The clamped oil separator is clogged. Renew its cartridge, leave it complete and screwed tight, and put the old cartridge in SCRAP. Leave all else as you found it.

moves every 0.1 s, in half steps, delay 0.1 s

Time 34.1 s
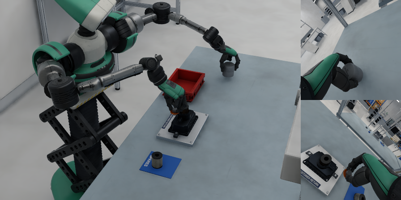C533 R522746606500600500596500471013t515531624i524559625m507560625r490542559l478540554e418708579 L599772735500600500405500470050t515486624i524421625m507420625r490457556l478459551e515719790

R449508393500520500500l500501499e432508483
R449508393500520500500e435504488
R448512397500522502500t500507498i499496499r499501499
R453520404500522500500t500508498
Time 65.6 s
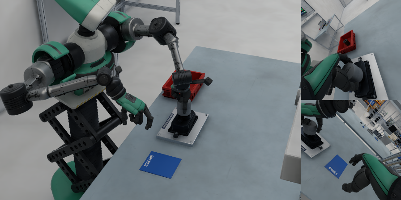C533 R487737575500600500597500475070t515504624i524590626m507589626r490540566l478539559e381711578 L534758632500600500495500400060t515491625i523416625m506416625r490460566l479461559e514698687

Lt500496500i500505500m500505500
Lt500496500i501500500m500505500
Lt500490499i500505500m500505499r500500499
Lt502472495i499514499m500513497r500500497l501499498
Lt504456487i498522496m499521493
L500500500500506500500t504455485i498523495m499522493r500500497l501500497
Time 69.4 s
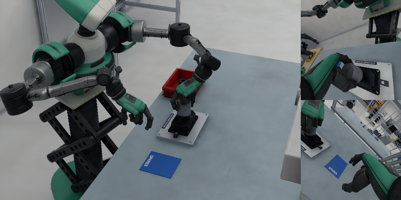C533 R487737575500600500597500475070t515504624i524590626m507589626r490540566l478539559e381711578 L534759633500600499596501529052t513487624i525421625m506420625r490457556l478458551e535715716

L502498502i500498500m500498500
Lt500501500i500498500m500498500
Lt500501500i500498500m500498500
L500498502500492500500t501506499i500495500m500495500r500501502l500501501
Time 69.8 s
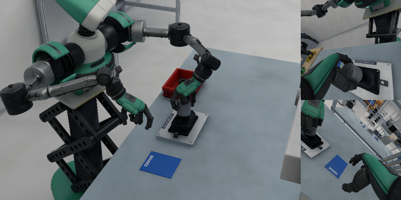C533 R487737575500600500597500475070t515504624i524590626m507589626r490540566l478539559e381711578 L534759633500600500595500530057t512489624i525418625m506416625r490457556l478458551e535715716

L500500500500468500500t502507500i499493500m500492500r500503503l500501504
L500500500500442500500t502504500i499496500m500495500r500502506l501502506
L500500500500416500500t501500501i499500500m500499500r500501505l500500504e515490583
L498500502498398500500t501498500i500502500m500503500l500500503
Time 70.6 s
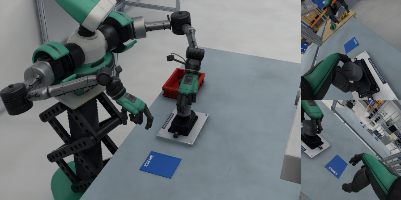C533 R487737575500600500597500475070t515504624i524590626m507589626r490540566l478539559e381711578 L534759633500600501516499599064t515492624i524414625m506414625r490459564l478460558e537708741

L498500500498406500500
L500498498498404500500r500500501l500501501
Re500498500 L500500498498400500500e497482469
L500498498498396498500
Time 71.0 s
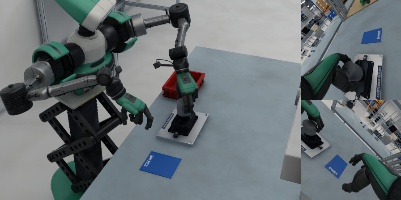C533 R487737575500600500597500475070t515504624i524590626m507589626r490540566l478539559e381711578 L534759633499600500452500587064t515492624i524414625m506414625r490460566l478461559e536702739

L500498498500392498500
L501496496500390498500e485476409
L500498498500388498500
Re500500500 L500498498500388498500e469476397
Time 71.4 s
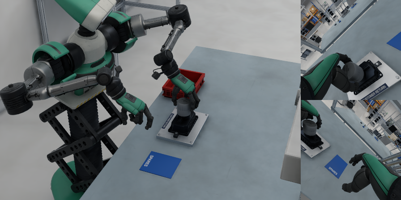C533 R487737575500600500597500475070t515504624i524590626m507589626r490540566l478539559e381711578 L534759633500600500408500539064t515492624i524414625m506414625r490460566l478461559e535699728

L500500500500388500500
Re498500500 L500498500500388500500e457484403
L498502500502388500500e450486408
L498498500502390498500e449492413
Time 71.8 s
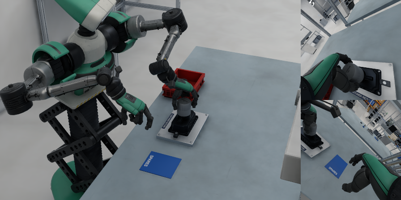C533 R487737575500600500597500475070t515504624i524590626m507589626r490540566l478539559e381711578 L534759633500600499407499463064t515492624i524414625m506414625r490460566l478461559e528696709

L498500500500390500500e453508424
L498498500500390500500e455508433
L500498500500398500500
L498498500498412500500e471516455
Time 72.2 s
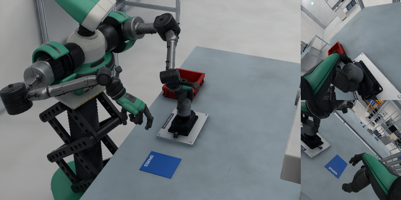C533 R487737575500600500597500475070t515504624i524590626m507589626r490540566l478539559e381710578 L534759632500600500467500406064t515492624i524414625m506414625r490460566l478461559e517697691

L500502500498436500500e478508471
L500498498498468500500
hold
L500498502500500500500
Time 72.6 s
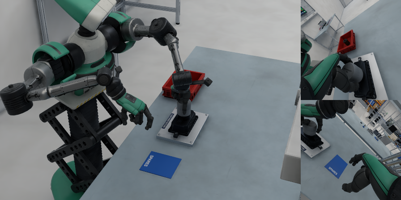C533 R487737575500600500597500475070t515504624i524590626m507589626r490540566l478539559e381711578 L534759632500600500496500400064t515492624i524414625m506414625r490460566l478461559e514698687

hold
L500500500t500494500i500505500m500505500
hold
Lt500495500i500505500m500505500
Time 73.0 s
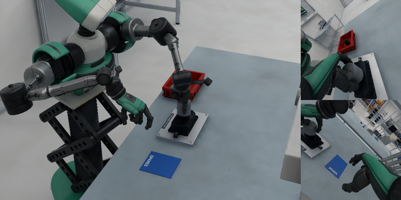C533 R487737575500600500597500475070t515504624i524590626m507589626r490540566l478539559e381711578 L534759632500600500496500400056t515489624i524418625m506418625r490460566l478461559e514698687

Lt500500501i500505500m500505500
Li500501500m500501500
Lt501483498i499507499m500507498r500500499l501500499
Lt503464492i499515498m500515496r500500497l501500497
Lt504452484i498522496m500522493
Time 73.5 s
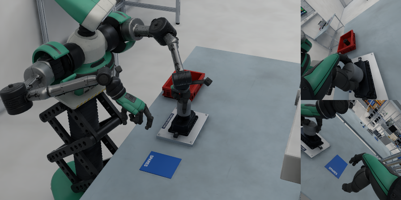C533 R487737575500600500597500475070t515504624i524590626m507589626r490540566l478539559e381711578 L534759632500600500496500400052t515487625i524420625m506420625r490460565l479461559e514698687

L500500502500514500500t504454484i498523495r500500497l501500497
L500500502500540500500t504453483i497525494m499525492r500500497
L501500504502570500500l500499498
L501500504502594500500r500500497l500500498
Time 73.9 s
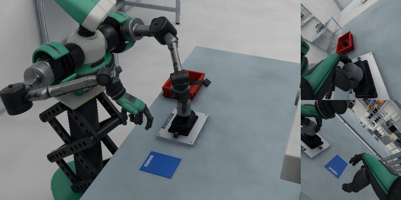C533 R487737575500600500597500475070t515504624i524590626m507589626r490540566l478539559e381711578 L534759632500600500478500402050t516485625i524420625m506420625r490460561l479461555e515695689

L501500504502606500500
L501500504502612500500t503453483i499524495m500523493r500499497l500499498
L501500504502614500500
L501502506502614500500
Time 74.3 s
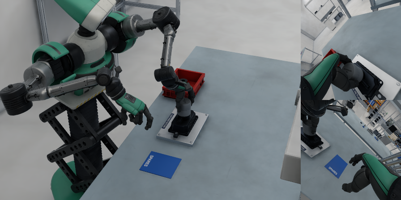C533 R487737575500600500597500475070t515504624i524590626m507589626r490540566l478539559e381711578 L534759632500600500418500443050t516486625i524421625m505421625r490459558l479460553e521687702

L503502507502614500500r499499499l500499499e534480589
L503502507502614500500
L501502506500614500500e534500601
L501502506500614500500t501452483i497524495m500523493r500499499
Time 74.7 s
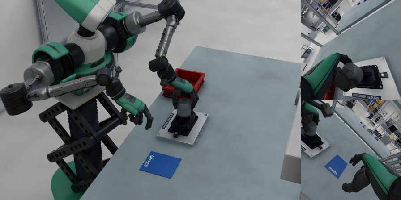C533 R487737575500600500597500475070t515504624i524590626m507589626r490540566l478539559e381711578 L534759632499600500402499519050t517486625i525421625m505421625r490458557l478458552e527685720

L501504506500612500500
L501504506502610500500e525536585
L501504506502606500500
L503504507500600502500
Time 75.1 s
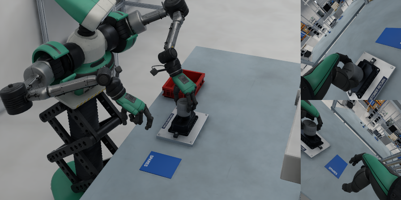C533 R487737575500600500597500475070t515504624i524590626m507589626r490540566l478539559e381710578 L534759632500600501444500583050t517485625i524420625m506420626r490458556l478458551e532691737

L503504507500592502500
L501504504500590502500e520564512
L501504504502590500500e521588496
L503504505502588502500e519594479
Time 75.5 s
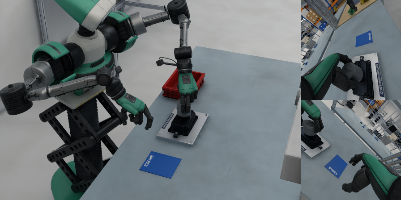C533 R487737575500600500597500475070t515504624i524590626m507589626r490540566l478539559e381711578 L534759633501600500505500600050t515485625i524420625m506420626r490458556l478458551e536704741

L503504505502584502500
L501502504502576502500
L501502504502566500500
L501502504502560500500
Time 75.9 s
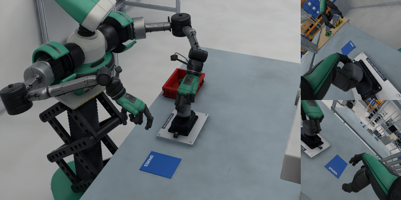C533 R487737575500600500597500475070t515504624i524590626m507589626r490540566l478539559e381711578 L534759633500600499557501582050t516485625i524420625m505420626r490458556l478458551e537714733

L501502504502558500500t500454483r500499499
L499502504504558501500
L499502506504558501500e490500443
L496500507502552500500t493454483i499527494
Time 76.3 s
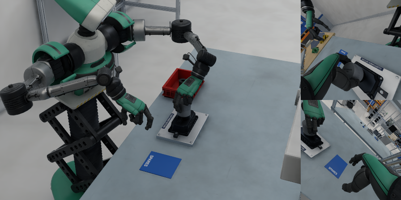C533 R487737575500600500597500475070t515504624i524590626m507589626r490540566l478539559e381711578 L535759632500600499583501556049t524484624i523419625m503422625r490457556l478458551e536716723

L496500509502536500500t488455483i499528494
hold
Lt483456483
Lt482456482m505522492
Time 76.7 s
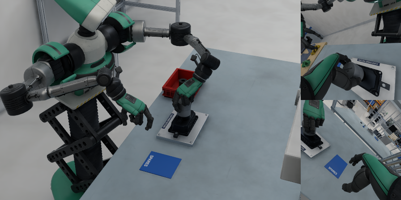C533 R487738575500600500597500475070t515504624i524590626m507589626r490540566l478539559e381711578 L535759632500600499591501542047t528483624i522419625m501423625r490457556l478458551e536716719

Lt489467490i500519497m504516495
Lt496493500i500504500m501504500
L496498509t500501500i500499500m500499500
Lt500501500i500499500m500499500
Lt500501500i500498500m501499500
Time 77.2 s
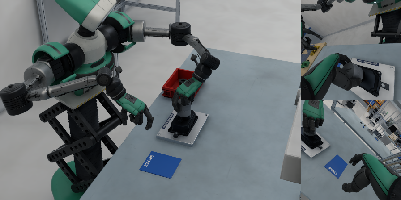C533 R487737575500600500597500475070t515504624i524590626m507589626r490540566l478539559e381711578 L534759633500600499592500539052t527485624i522417626m500419626r490457556l478458551e535716719

Lt501502500i500498500m500499500
L500492502502498500500t497508500i500494500m502495500r500501502l500501501
L500464502500486500500t493512500i501489500m502489499r500504503l500502504
L500434502500472500500t491515500i501485500m505484499r500501505l500501503
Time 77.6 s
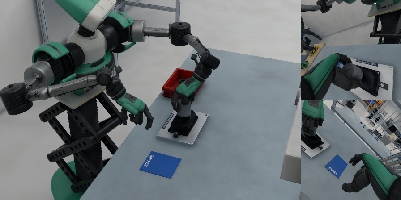C533 R487737575500600500597500475070t515504624i524590626m507589626r490540566l478539559e381711578 L534757633500600500591500542066t525492624i522410626m502413626r490459558l478460553e536715720

L498412508500460500500t492514500i501485499m504485500r500501504l501501506e504456538
L495412513500452500500t495509500i501492499m503493500
L493432523498444500500t497504500i501499500m501499500r500499504l501501504
L491458531500438500500t498500500i500503501r500499503
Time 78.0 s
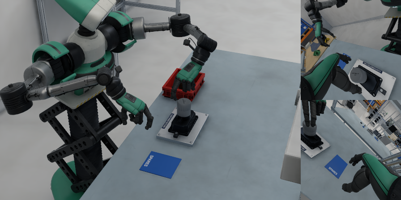C533 R487737575500600500597500475070t515504624i524590626m507589626r490540566l478539559e381710578 L534740636500600500573500569093t517506625i524396625m506400625r490459563l479461559e536707730

L492468537500434500500i500504500r500500502
L492470539500432500500r500501501e494474587
L489470541498432500500r500501501e487472579
L489470541500434500500r500501501e484478572
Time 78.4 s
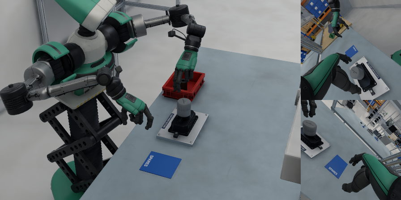C533 R487738575500600500597500475070t515504624i524590626m507589626r490540566l478539559e381711578 L532734644500600500534500594090t515505625i523401625m506401625r490460565l479461560e535703747

L490466539500434500500r500500501e483478562
L490474537500442502500e484482548
L493484521500464502500e490490527
Le496494509
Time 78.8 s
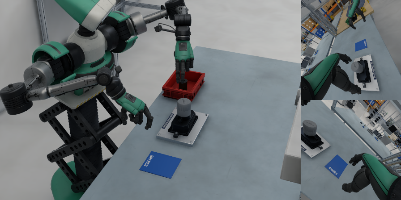C533 R487737575500600500597500475070t515504624i524590626m507589626r490540566l478539559e381711578 L530729650500600500498500600090t515505625i524401625m506401625r490460566l479461560e533700756

hold
hold
hold
hold
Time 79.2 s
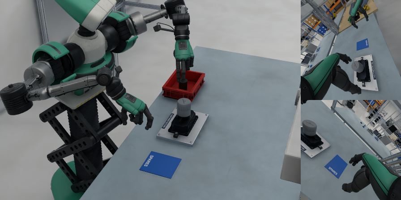C533 R487737575500600500597500475070t515504624i524590626m507589626r490540566l478539559e381711578 L530729650500600500495500600090t515505625i524401625m506401625r490460566l479461560e532699757

hold
hold
hold
hold
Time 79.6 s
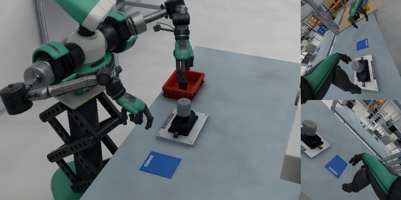C533 R487737575500600500597500475070t515504624i524590626m507589626r490540566l478539559e381711578 L530729650500600500496500600090t515505625i524401625m506401625r490460566l479461560e532699757

hold
hold
hold
hold
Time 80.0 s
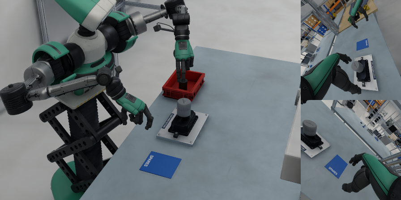C533 R487737575500600500597500475070t515504624i524590626m507589626r490540566l478539559e381711578 L530729650500600500496500600090t515505625i524401625m506401625r490460566l479461560e532699757

done
